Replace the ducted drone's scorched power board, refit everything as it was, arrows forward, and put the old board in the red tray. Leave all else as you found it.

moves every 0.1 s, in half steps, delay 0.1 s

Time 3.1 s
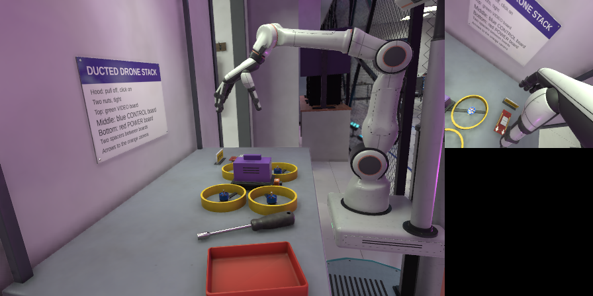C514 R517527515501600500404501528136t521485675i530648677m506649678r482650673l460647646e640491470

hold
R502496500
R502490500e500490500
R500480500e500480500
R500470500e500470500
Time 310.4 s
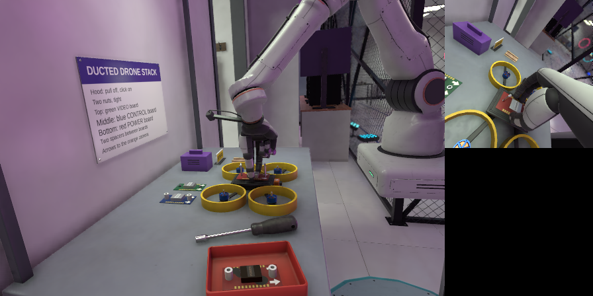C514 R523573455499600501531499595040t520536677i534597678m509596678r486560581l469559574e595440433

R502446500r500496505l502496505
R502438500t501501500r500499508l501498507
R502434498r500500506
R503442484t500506500i500495500m500496500r500501507l500501505
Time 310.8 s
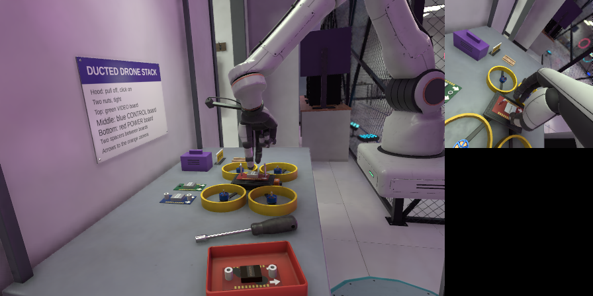C514 R522561455498600501531499595039t521536677i534596678m509596678r486557589l470555581e602437433

R504462452t500507500m500490500r500500504
R504486421t500506500i500494500m500495500l500500502
R502498402500502498500t500506500i500494500m500495500
R502502394t500502500i500499500m500499500
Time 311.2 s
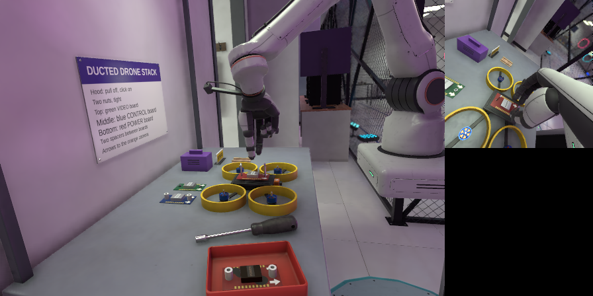C514 R523554443498600502531499595026t521543677i534590678m509589678r486557594l470555584e602437429

R504506395t500506498i500498499m500496499r500500499l501500499
R504506395498500498500t500501500i500499500m500499500r499500500l501500500
R504504391498502498500t500505498i500496499m500498499r500500499l500500499
R504504393t500508498i499495499m500497499r500500496l500501497
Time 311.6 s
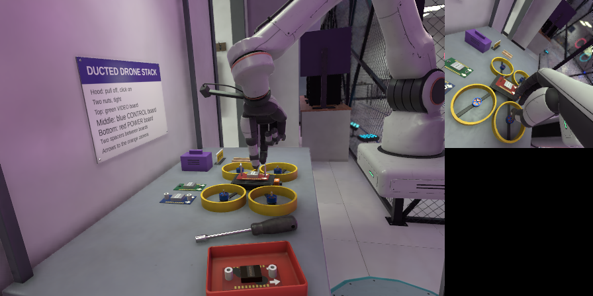C514 R523555420500600503532497595018t522547676i534587678m509586678r486557593l470555584e598441420

R504504395t500499500i500501500m500501500r500500501l500500501
R504504393498500500500t500501500i499500500m500499500r499500500l501500500
R504504395498502500500t500504499i500498499m500498499r500501497l501501498
R504504395t501509498i499495499m500495499r500500496l501501496
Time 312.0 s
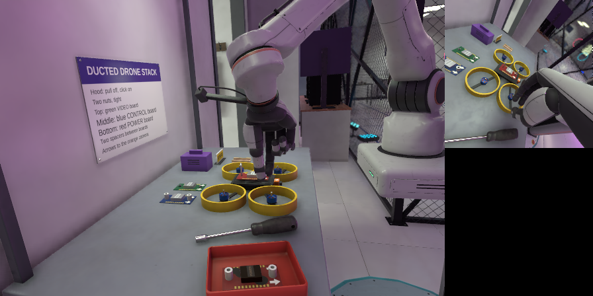C514 R523555397500600504533496594014t522550676i533585677m509585677r486557593l470556584e594447409

R504504393t501508498i500496499m500496499r500500496l501501496
R504506395498500500500t499492503i501503502m500503502r500500503l500499504
R504506395t499490503r500500503l500498504
R504506393498502500500i501504501
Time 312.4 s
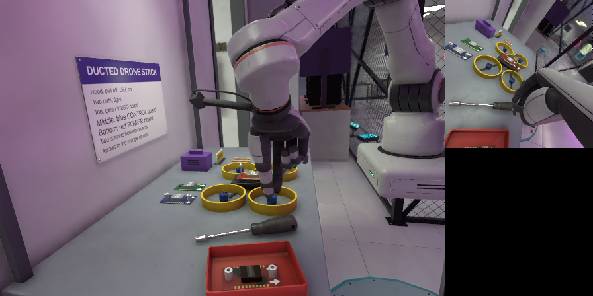C514 R523556373500600504535496594009t522553676i533583678m509583677r486557591l470556582e590457397

R504506395r500500502l500500501
R504518405496500499500
R503542425
R500556451498500500500
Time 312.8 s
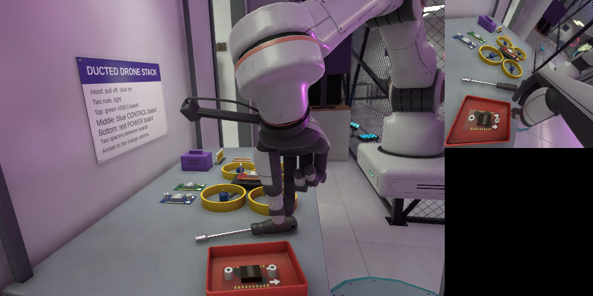C514 R523559352501600504536496593017t521548677i534586678m509586678r486557593l469555584e586471385

R501548478
R501530496
R500512502
R500502502
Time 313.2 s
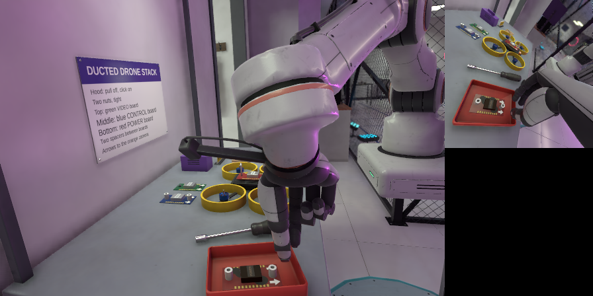C514 R523568347501600504536496593017t521548677i534586678m509586678r486557594l469555584e584477382

hold
hold
R495506505
R486516509
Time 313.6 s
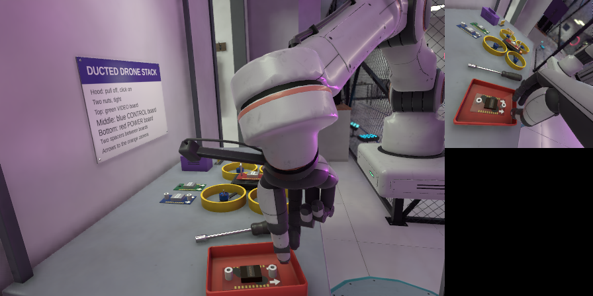C514 R522569347501600504535496593017t521548677i534586678m509586678r486557594l469555584e584477382

R476530515
R474538515
R485540511
R495534505
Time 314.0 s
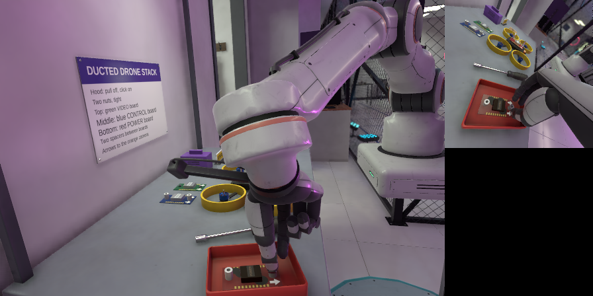C514 R517577349502600504536496593017t521548677i534586678m509586678r486557594l469555584e581483382

R500524502
R502516500
hold
R502500502
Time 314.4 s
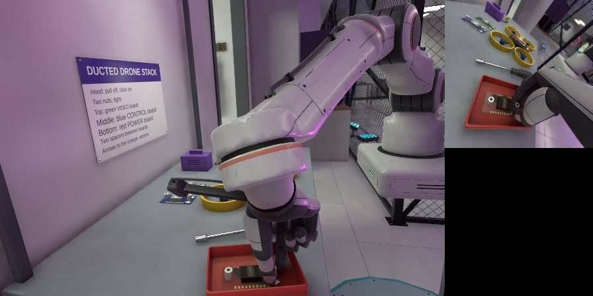C514 R517581349501600504536496593017t521548677i534586678m509586678r486557594l469555584e580485382

R502500502
Rt500503500i500498500m500497500
Rt500506500i500496500m500495500
Ri500496500m500494500
Rt500505500i500496500m500494500
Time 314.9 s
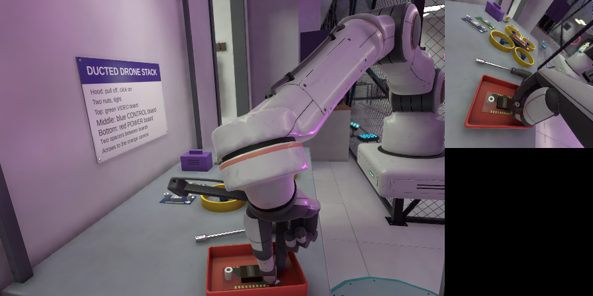C514 R517581349501600503535496593010t521551677i534583678m509582678r486557594l469555584e580484382

Rt500505500i500496500m500494500
Rt500500499i500495500m500498499
Rt500502499i499500500m500498499
Rt500506498i499499499m500497498r500500499
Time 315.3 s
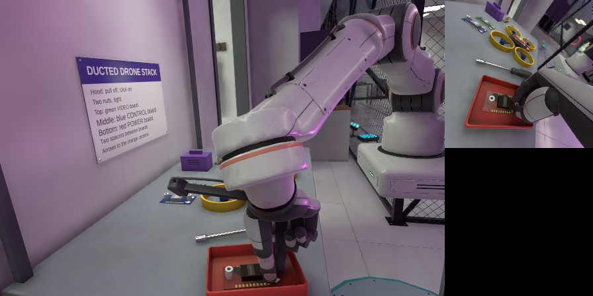C514 R517581349501600503535496593005t521553677i534579678m509578678r486557594l469555584e580484382

Rt501511497i499498498m500495498r500500496l501501497
Rt501511497i499496499l501501496
Rr500500496
Ri499496499r500500496l501501496
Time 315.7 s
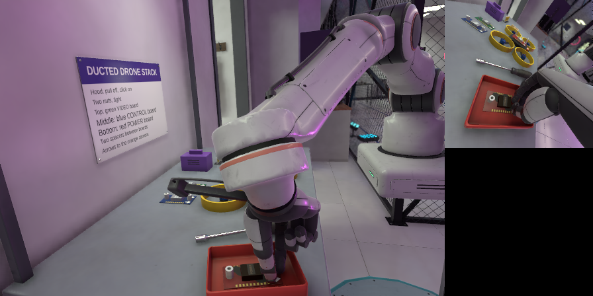C514 R517581349501600503535496593003t521554676i534580678m509578678r486557590l470556582e580485382

Rr500500496
Rr500501496l501501497
Rr500501496l500501497
R502496502
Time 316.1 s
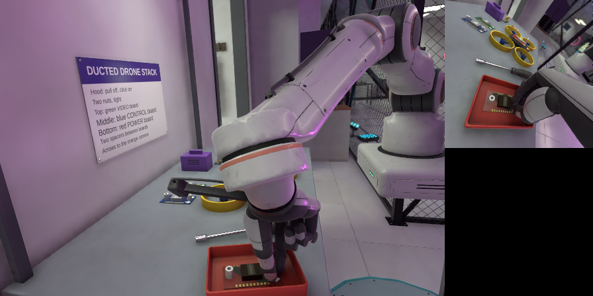C514 R517581349501600504535496593003t521554676i533580678m509578678r486558585l470557577e580485382

R502488502r499501496l500501497
R502476502
R502456500r499501497l500501497
R504436501
